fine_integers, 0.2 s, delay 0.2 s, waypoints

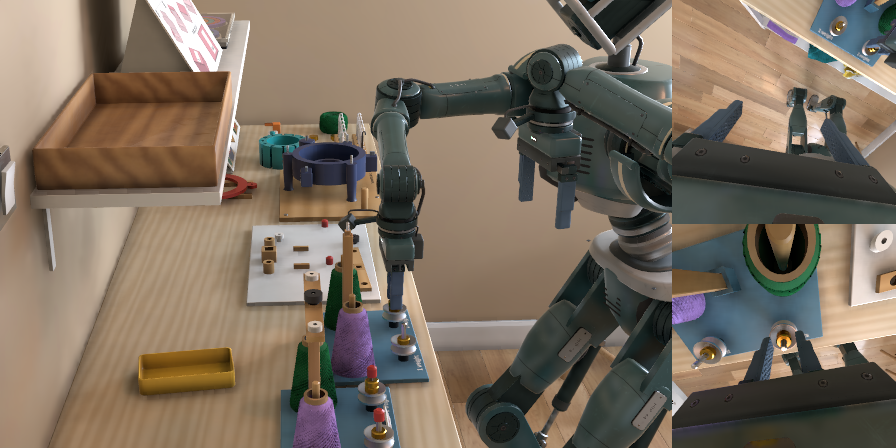R 457 55 66, 1 -1 -100, -21 -98 1, 32. L 307 286 301, 0 0 -100, 0 -100 0, 110. Base. Camera 993 1568 830, -25 -90 -36, -96 27 0
45714,5472,6597,31180,-3238,134,3197,30676,28611,30085,31414,-7,-5,11000,0,0,0

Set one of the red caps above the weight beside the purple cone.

45869,3878,9826,31182,-3227,146,3197,30723,28530,30089,31413,-6,-5,11000,-1,-2,2
